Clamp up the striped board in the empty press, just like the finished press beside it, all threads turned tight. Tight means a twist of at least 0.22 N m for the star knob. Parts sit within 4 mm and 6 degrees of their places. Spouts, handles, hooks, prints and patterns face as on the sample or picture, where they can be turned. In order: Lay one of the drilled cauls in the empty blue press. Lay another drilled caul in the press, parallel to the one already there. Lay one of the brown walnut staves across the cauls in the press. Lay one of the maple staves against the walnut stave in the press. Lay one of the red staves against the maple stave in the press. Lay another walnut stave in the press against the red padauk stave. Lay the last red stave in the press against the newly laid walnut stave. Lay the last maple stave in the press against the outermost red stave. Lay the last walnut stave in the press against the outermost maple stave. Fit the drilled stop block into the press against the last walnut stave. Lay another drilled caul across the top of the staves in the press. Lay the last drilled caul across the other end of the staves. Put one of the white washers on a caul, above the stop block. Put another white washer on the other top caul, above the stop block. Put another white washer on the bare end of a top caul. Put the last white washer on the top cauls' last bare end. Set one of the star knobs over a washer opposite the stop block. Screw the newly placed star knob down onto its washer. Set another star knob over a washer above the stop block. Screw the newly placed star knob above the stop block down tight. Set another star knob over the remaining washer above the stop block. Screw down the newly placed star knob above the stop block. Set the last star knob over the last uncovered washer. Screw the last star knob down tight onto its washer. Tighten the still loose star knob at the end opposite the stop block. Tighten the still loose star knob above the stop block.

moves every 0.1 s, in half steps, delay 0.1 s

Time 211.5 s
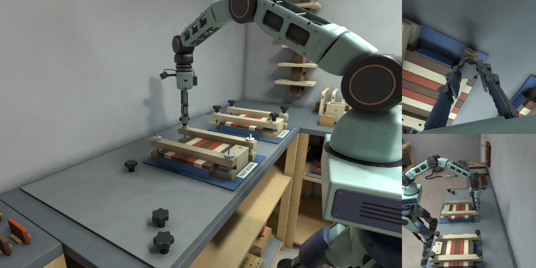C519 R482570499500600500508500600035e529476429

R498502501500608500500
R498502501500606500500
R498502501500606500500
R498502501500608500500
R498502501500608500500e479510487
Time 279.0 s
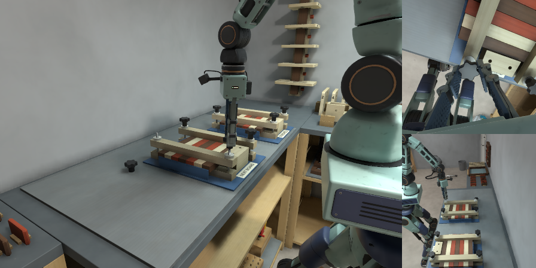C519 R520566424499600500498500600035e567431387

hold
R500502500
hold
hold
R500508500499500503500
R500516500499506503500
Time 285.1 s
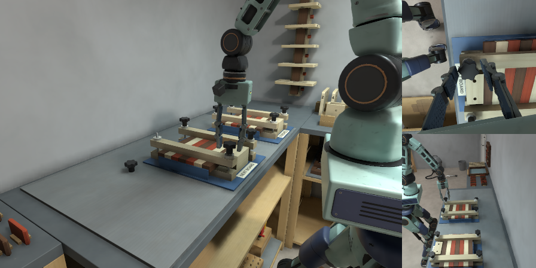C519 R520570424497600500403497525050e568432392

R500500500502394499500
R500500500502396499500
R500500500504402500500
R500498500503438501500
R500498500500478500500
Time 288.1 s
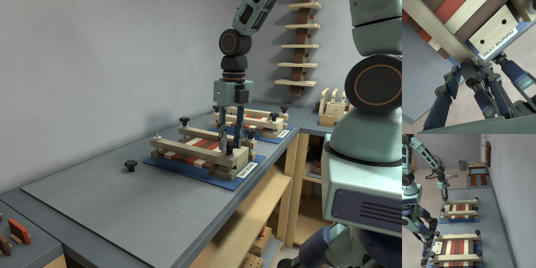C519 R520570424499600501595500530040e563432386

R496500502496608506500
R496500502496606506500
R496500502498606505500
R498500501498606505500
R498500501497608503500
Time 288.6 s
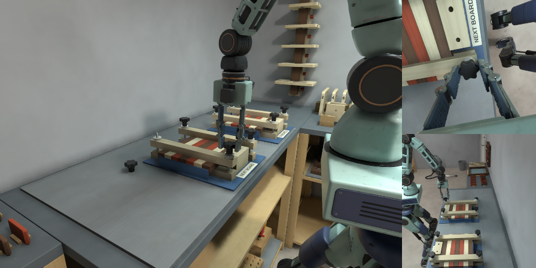C519 R520570424499600499582501443040e561432385

R498500501499606503500
R498500501498606501500
R498500501496606502500
R498500501496606502500
R497500499494606502500
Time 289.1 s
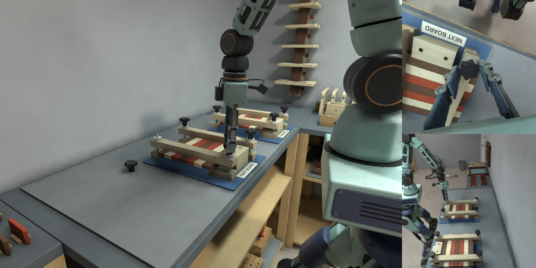C519 R520570424497600501495501400040e560432382

R497500499494598502500
R497500499494560502500
R497500499494522502500
hold
hold
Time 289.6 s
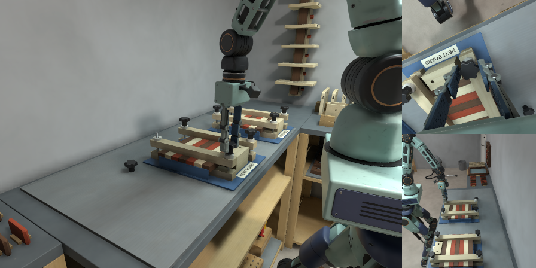C519 R520570424498600502433500426040e558432380

R497500499497496503510
R497500499497490503500
R497500499497474503500
R501500497498454501500
R502500499500428500500
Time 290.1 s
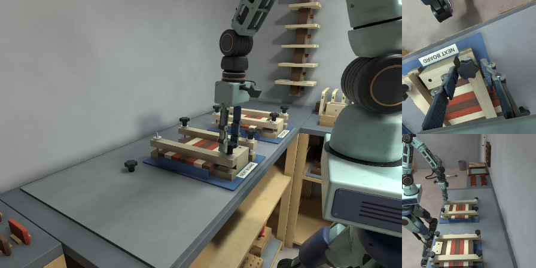C519 R519570424497600501443499418050e558432381

R500500500503408501500
R500500500503398501500
R502500499503396501500
R500500500504396500500
R500500500504396500500
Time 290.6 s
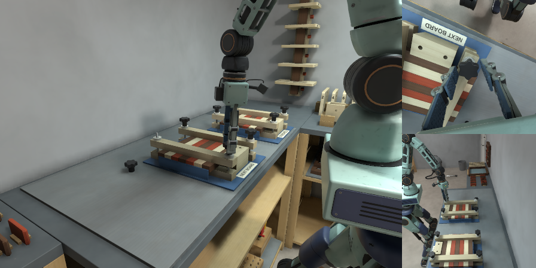C519 R520570424497600500528501404050e561432383

R500500500504396498500
R500500500502398499500
R500500500502398499500
R500500500503396501500
R500500500504398500500
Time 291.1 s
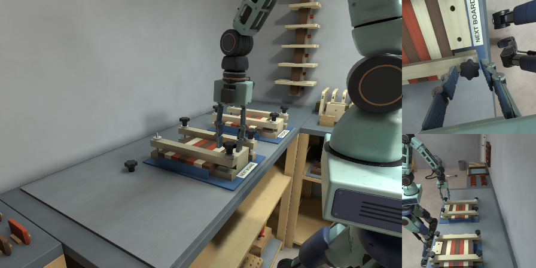C519 R520570424497600500592502462050e562432385

R500500500504396500500
R500500500504396498500
R500500500502398499500
R500500500502398499500
R500500500504396500500
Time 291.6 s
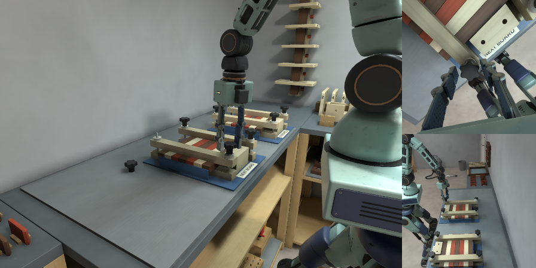C519 R520570424497600500584502555050e563432387

R500500500504396500500
R500500500502398499500e512500512
R500500500502398499500
R501500502504396500500
R500500500504396500500
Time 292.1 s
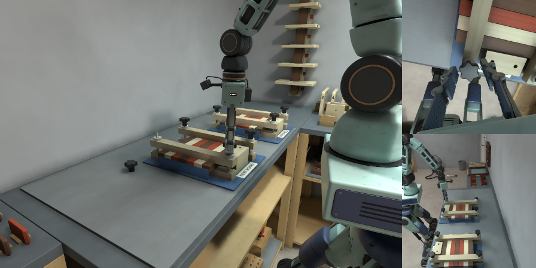C519 R520570424497600500501500600050e566432390

R500500500502398499500
R500500500502398499500
R500500500504396500500
R502500499504396500500
R500500500502398499500
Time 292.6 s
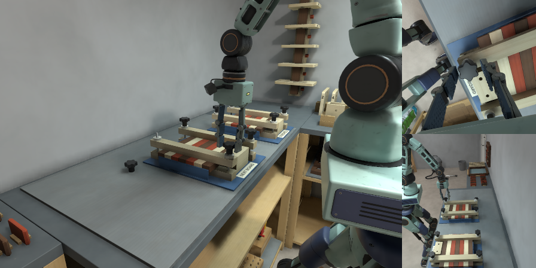C519 R520570424497600500417498556050e567432391

R500502500502396499500
R500500500503404501500
R500500500503440501500
R500500500
hold
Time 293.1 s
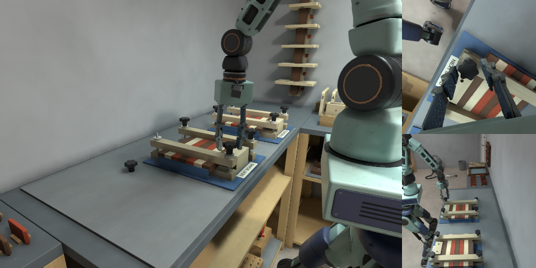C519 R520570424497600500403497474050e569432393

hold
R500500500500504500460
R500500500500508500460
R500500500500524500460
R500500500498544501460
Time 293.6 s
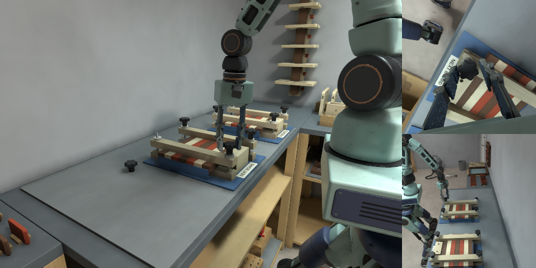C519 R520570424497600500403497477040e569432393

R497500499498570501500
R497500499496592500500
R497500499496604502500
R497500499496604502500
R497500499494604502500
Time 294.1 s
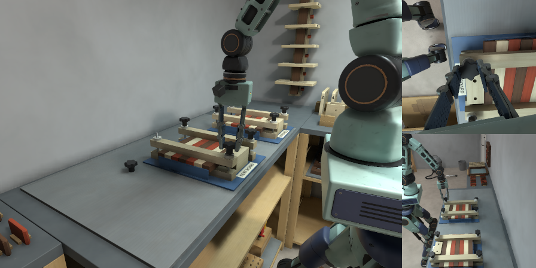C519 R520570424498600501415497553035e567432391

R496500500494604502500
R496500500494604502500
R496500500494604502500
R496500500494604502500
R496500500494604502500
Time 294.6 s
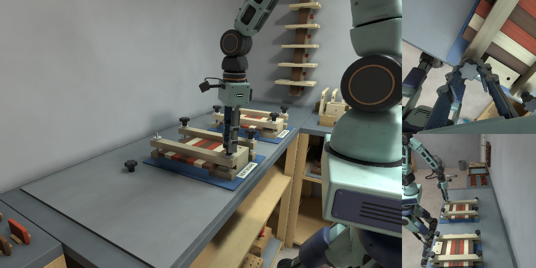C519 R520570424498600501487499599035e565432389

R496500500494604502500
R496500502493604505500
R496500502493604505500
R496500502493606505500
R496500502493604505500
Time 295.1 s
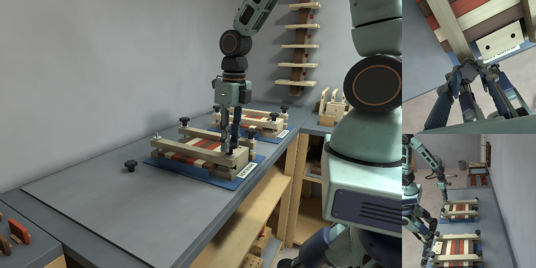C519 R520570424499600501582500558035e563432387

R496500502493604505500
R496500502495604504500
R496500502496602506500
R498500501496606506500
R497500499495604504500
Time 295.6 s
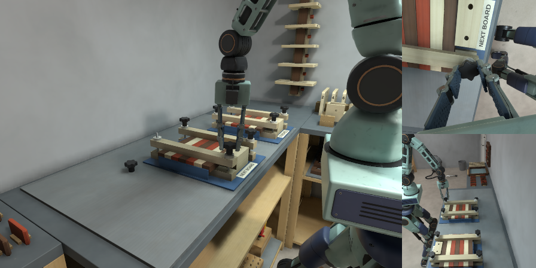C519 R520570424499600500597501474035e562432386

R497500499497604503500
R497500499497604503500
R497500499495604504500
R497500499495602504500
R497500499495602504500
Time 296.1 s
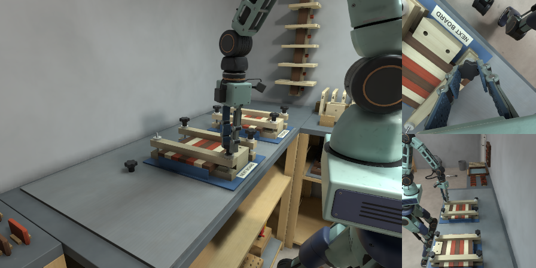C519 R520570424498600501531501405035e560432383

R497500499495604504500
R497500499494604502500
R497500499494598502500
R497500499494562502500
hold
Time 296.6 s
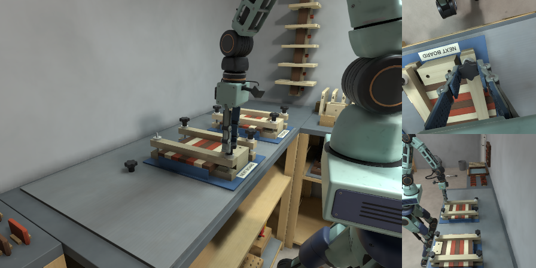C519 R520570424498600502436500423035e558433380

hold
hold
R497500499497496503515
R497500499497490503500
R499500498497476503500
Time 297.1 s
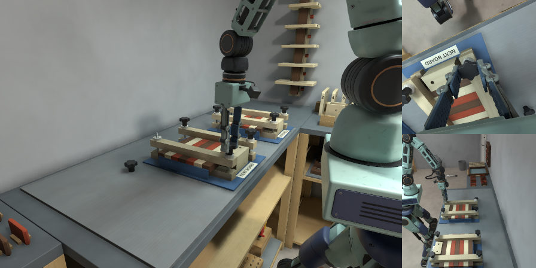C519 R520570424498600502434500425042e558433380

R500500500498456501500
R500500500500428500500
R500500500503404501500
R500500500504394500500
R500500500504394500500
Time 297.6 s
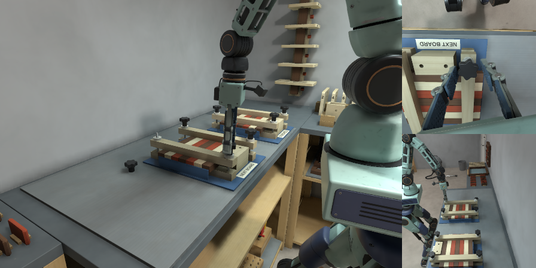C519 R520570424497600500491500400050e560432383

R500500500503394501500
R502500499502392499500
R502500499504394498500
R500500500504394500500
R500500500503394501500
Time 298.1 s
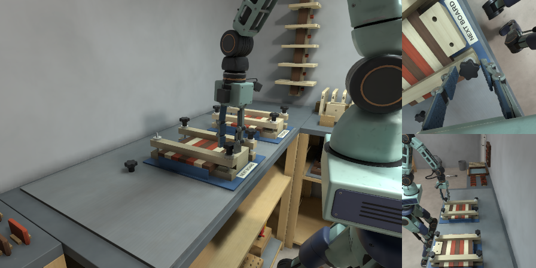C519 R520570424497600500579502439050e562432385

R500500500502392499500
R500500500504392498500
R500500500504392500500
R500500500503394501500
R501500502503394501500
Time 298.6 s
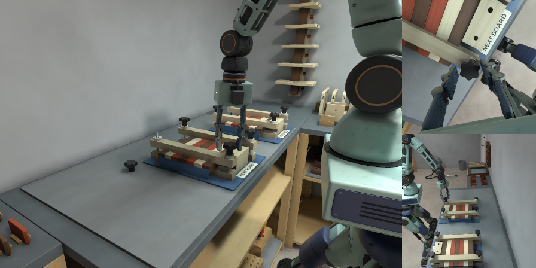C519 R520570424497600500593503536050e563432387

R500500500504394500500
R500500500504394498500
R500500500504394498500
R500500500503394501500
R500500500503392501500e512500512
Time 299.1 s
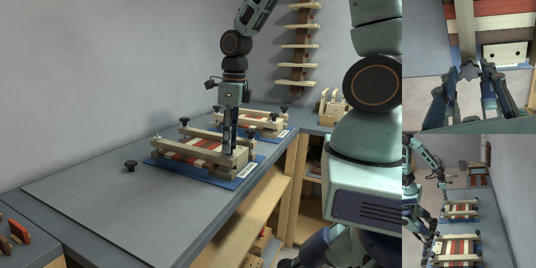C519 R520570424497600500520501598050e565432389

R500500500504392498500
R500500500504394498500
R500500500504394500500
R500500500503394501500
R500500500502394499500
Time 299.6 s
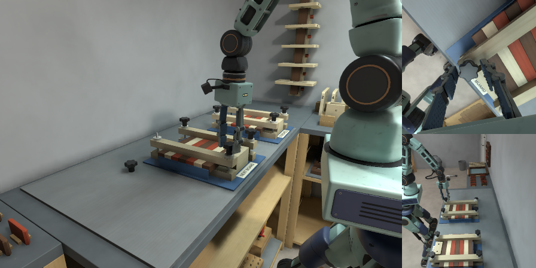C519 R520570424497600500427498568050e567432392

R500500500504394500500
R500500500504394500500
R500500500504394498500
R500500500502394499500
R500500500503392501500
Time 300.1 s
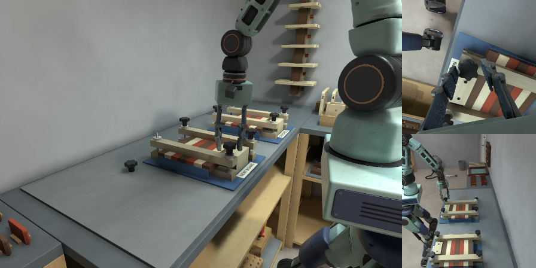C519 R520570424498600500403498475050e569433394

R500500500503400501500
R500500500502440499500
R500500500500480500500
R500500500
hold
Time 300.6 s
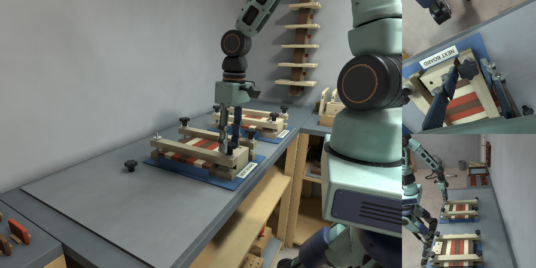C519 R520570424497600500433498425050e570433395

R500500500500502500460
R500500500500504500460
R500500500500508500460
R500500500500524500460
R497500499500544500490
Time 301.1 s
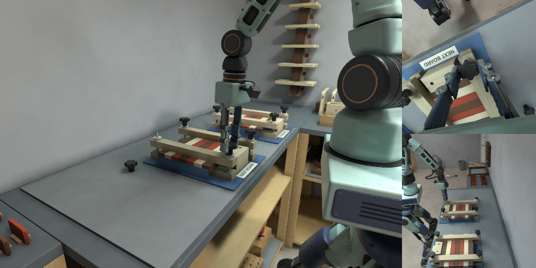C519 R520570424497600500429498429035e570433395

R497500499498572501490
R497500499496594502490
R497500499496604502500
R497500499494608502500
R497500499494608502500
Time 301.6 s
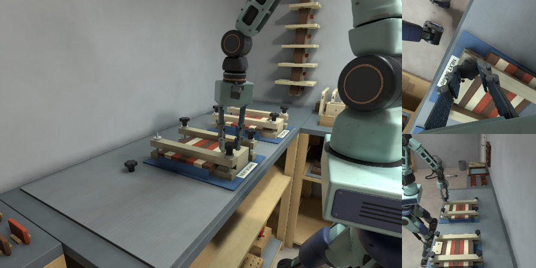C519 R520570424498600501400498500035e568432392

R497500499494606502500
R497500499494608502500
R497500499493608503500
R496500500493606505500
R496500500495608504500
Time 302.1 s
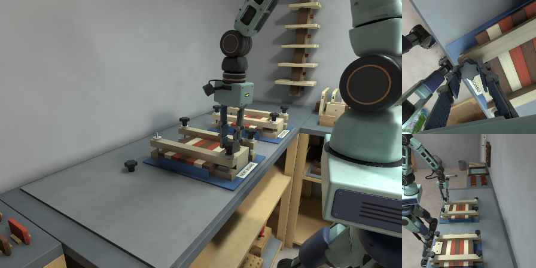C519 R520570424498600501439498579035e566432390

R496500500494608502500
R496500500494608502500
R496500500494606502500
R496500500494608502500
R496500502493606505500
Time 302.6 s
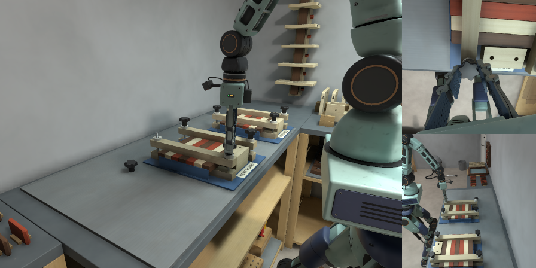C519 R520571424499600502544499590035e564432388

R496500502493606505500
R496500502493608505500
R496500502493608505500
R496500502495610504500
R496500502495606504500
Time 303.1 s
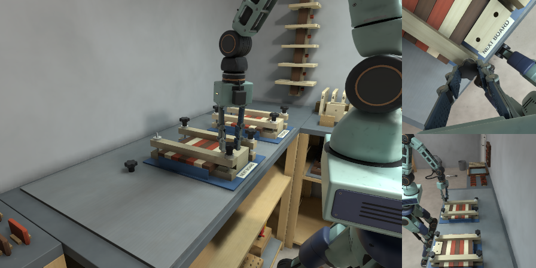C519 R520571424499600501599501510035e562432386

R496500502495606504500
R496500502495608504500
R498500501495610504500
R498500501495610504500
R498500501495608504500
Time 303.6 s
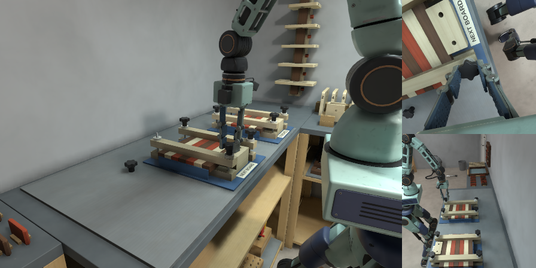C519 R520571424498600500561501421035e560432384

R498500501497608503500
R498500501497606503500
R497500499494606502500
R497500499494606502500
R497500499494598502500
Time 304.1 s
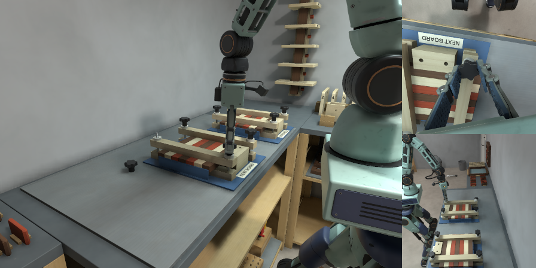C519 R520571424498600501474500403035e558433382

R497500499494562502500
hold
R497500499497504503500
R497500499497500503500
hold
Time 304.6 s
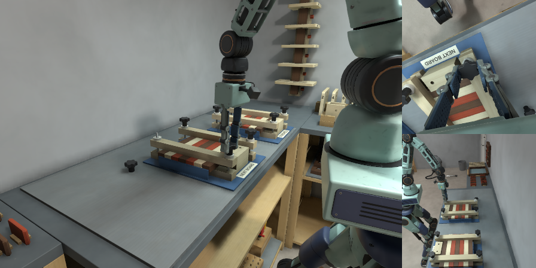C519 R520571424498600502432500426035e557433380

R497500499497498503515
R497500499497496503500
R497500499497490503500
R502500499498474501500
R502500499500454500500
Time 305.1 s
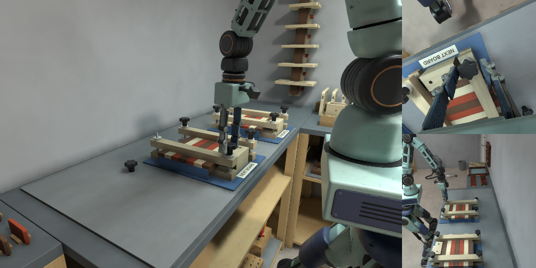C519 R520571424497600501437499423050e557433381

R500500500501430502500
R500500500503410501500
R500500500504400500500
R500500500504398498500
R500500500502398499500
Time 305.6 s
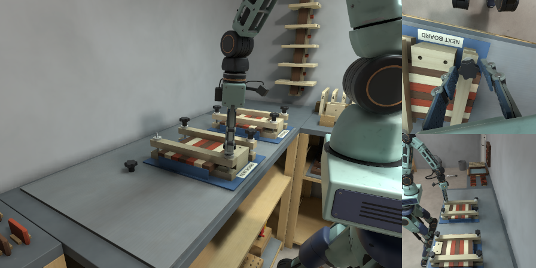C519 R520571424497600500499500400050e559433382

R500500500503398501500
R500500500503400501500
R502500499504398498500
R500500500504398498500
R500500500503398501500
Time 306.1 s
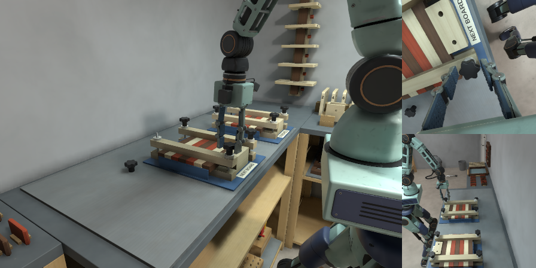C519 R520571424497600500587502450050e561432385

R500500500503398501500
R500500500502400499500
R500500500504400498500
R500500500504398500500
R500500500503398501500
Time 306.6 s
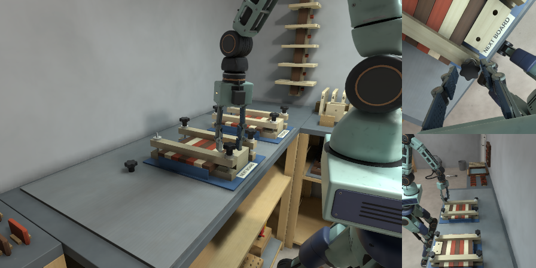C519 R520571424497600500594502534050e563432387

R500500500502398499500e511500515
R500500500504400498500
R500500500504398500500
R500500500503398501500
R500500500502400499500
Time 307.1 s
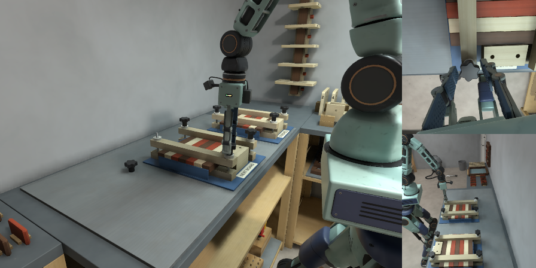C519 R520571424497600500525500597050e565432389

R500500500504400498500
R500500500504398500500
R500500500503400501500
R500500500502400499500
R500500500504398498500
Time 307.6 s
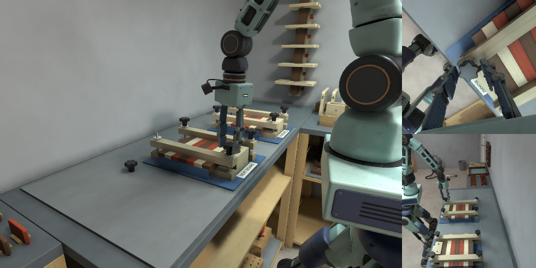C519 R520571424497600500435498576050e567432391

R500500500504406500500
R502500499503442501500
R500500500500480500500
R500500500
hold
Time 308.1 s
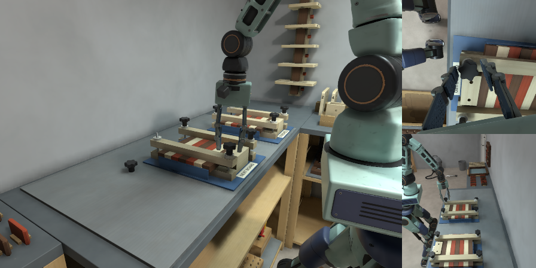C519 R520571424497600500402497521050e568432393

R500500500500502500460
R500500500500504500460
R500500500500508500460
R500500500500524500460
R498500501498544501500
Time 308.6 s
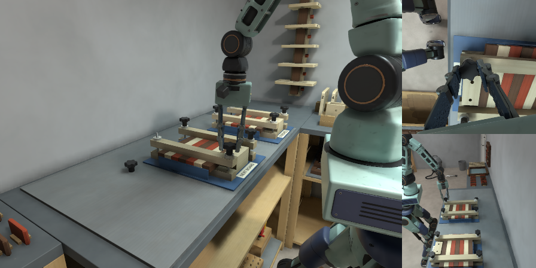C519 R520571424497600500403497524035e568432393

R498500501498568501500
R498500501496588502500
R498500501496596502500
R498500501496600502500
R498500501494600502500
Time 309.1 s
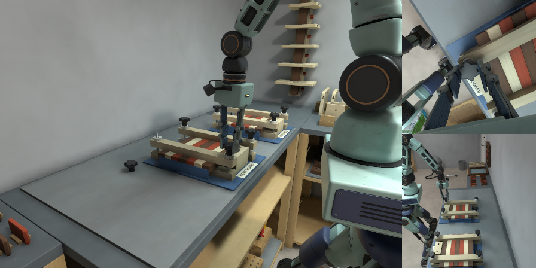C519 R520571424498600501446498584035e566432390

R498500501494598502500
R498500501494598502500
R498500501494600502500
R498500501493598503500
R498500501493598503500
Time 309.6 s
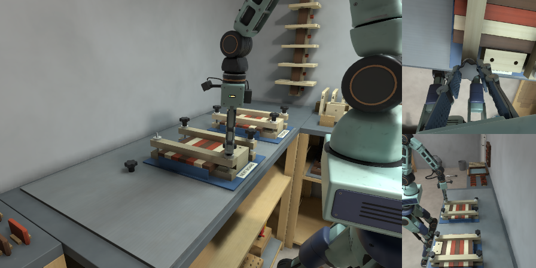C519 R520571424498600502536499593035e564432388

R498500501493600503500
R497500499493598503500
R497500499493600505500
R497500499495590504500
R497500499495558504500
